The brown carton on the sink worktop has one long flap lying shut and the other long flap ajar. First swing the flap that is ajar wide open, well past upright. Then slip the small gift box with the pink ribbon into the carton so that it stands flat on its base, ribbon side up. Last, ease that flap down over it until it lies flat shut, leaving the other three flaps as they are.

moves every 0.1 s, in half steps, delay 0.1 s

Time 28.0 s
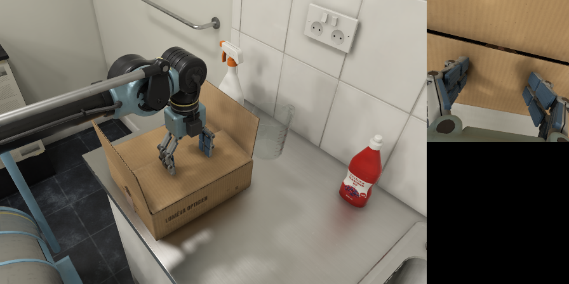C541 R484650407500600499580500560099

hold
R499502502500498500500
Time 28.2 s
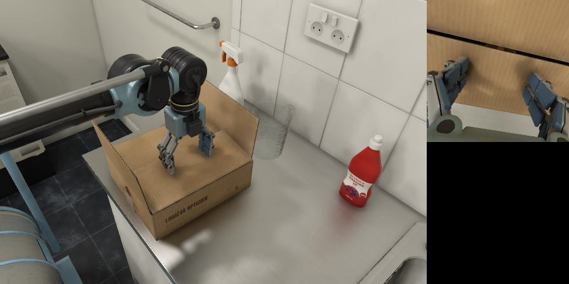C541 R484650407500600500580500560099

hold
R499504502
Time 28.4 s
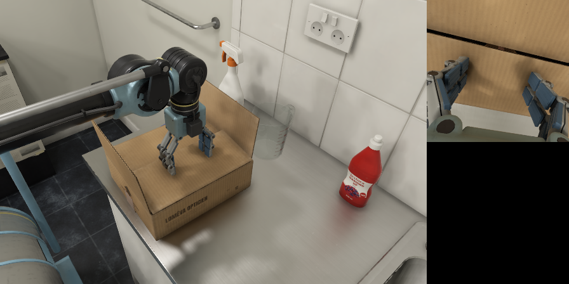C541 R484651407500600500579500561099

hold
R499504502
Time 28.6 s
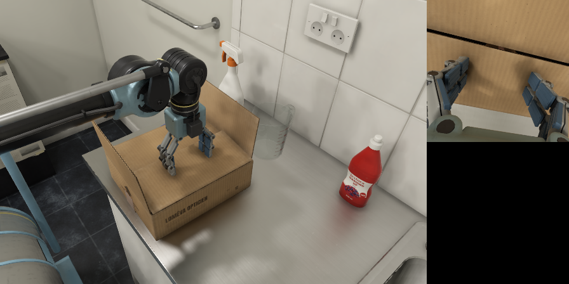C541 R484651407500600500579500561099

R499504502
R499504502
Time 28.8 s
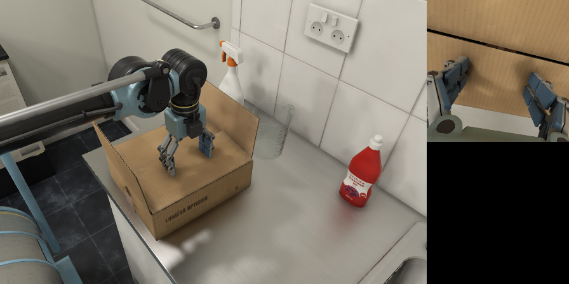C541 R484652407500600500579500561099

R498502503
R498502503
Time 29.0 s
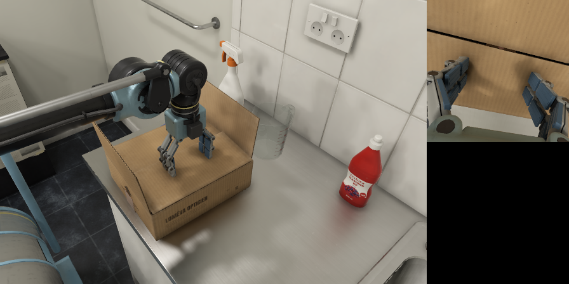C541 R484652407500600500580500561099

R499504502
R499504502
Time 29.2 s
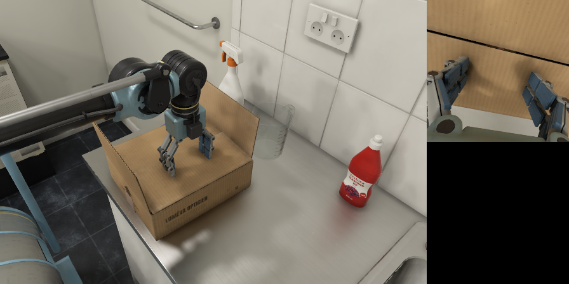C541 R484653407500600500579500561099

R499504502
hold
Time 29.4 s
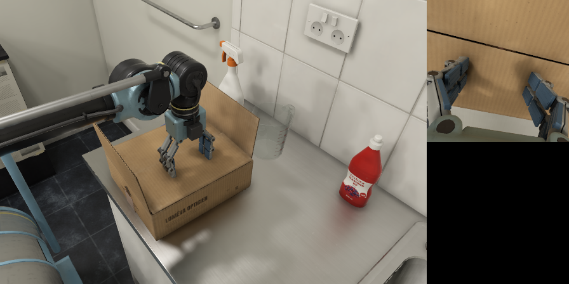C541 R484653407500600500579500561099

R499504502
hold
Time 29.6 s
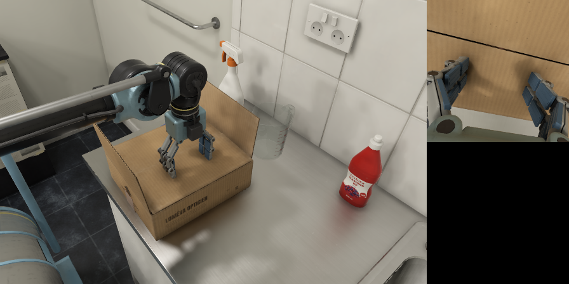C541 R484653407500600500579500561099

R499504502
R499504502
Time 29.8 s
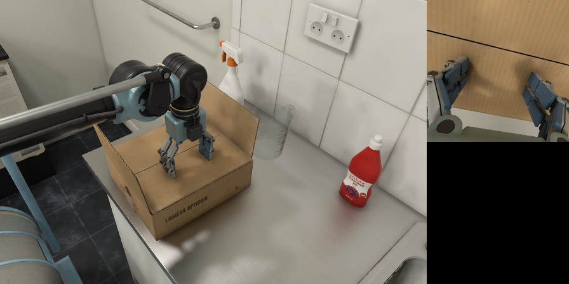C541 R484654407500600500579500561099

R499498502
R499498502500500500500
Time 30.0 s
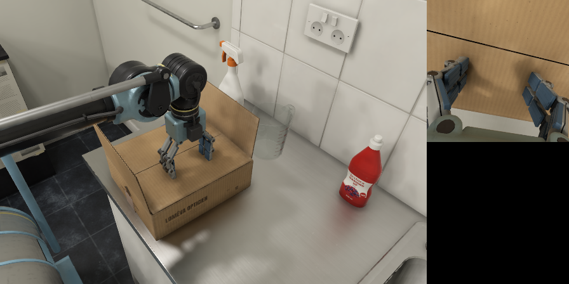C541 R484653407500600500579500561099

hold
hold
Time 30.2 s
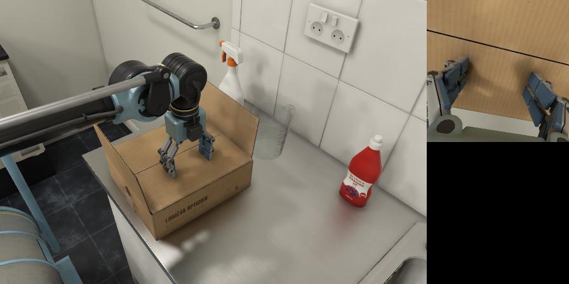C541 R484654407500600500579500561099

hold
hold
R496484502
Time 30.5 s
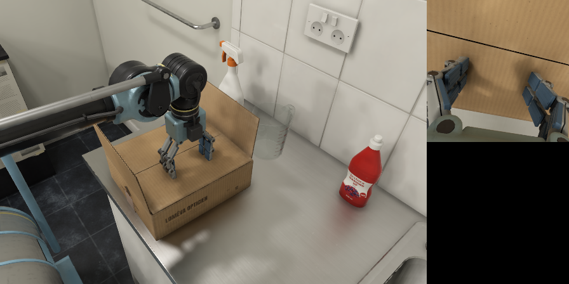C541 R484654407500600500579500561099

R496466502
R499440502
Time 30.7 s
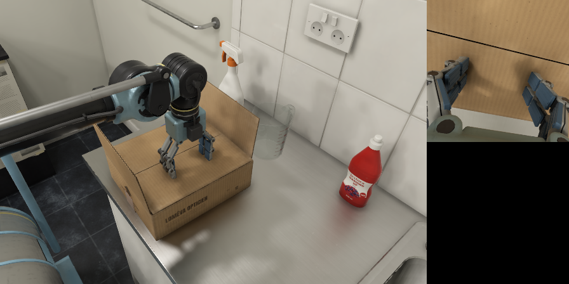C541 R484652407500600500579500561099

R499420502
R499404502
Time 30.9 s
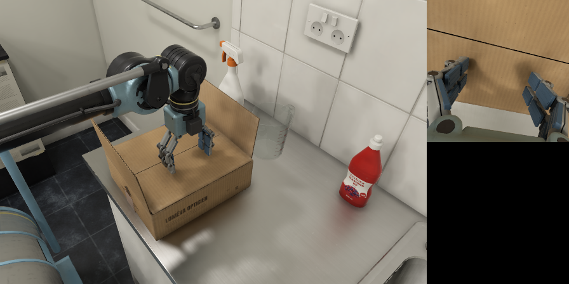C541 R484645407500600500579500561099

R499398502
R499400502
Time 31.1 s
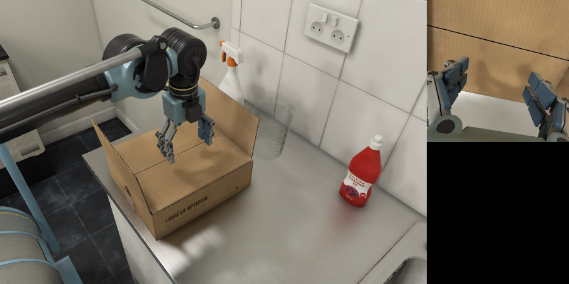C541 R484635407500600500579500561099

R498410503
R498432503500502500500
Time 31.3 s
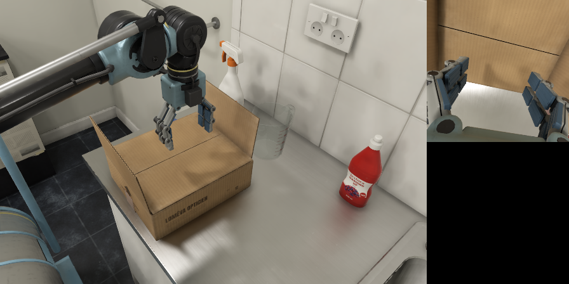C541 R484622407500600500580500561099

R499454502
R499476502
